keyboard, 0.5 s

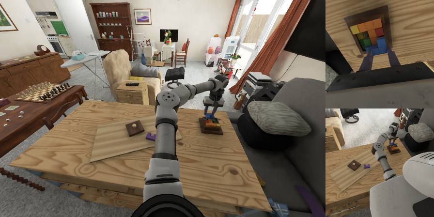R 311 483 547, -1 100 -1, -99 -1 12, 40. Base. Camera 575, 0 63 78, 100 0 0

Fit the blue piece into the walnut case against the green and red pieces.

> d1 f28 x6
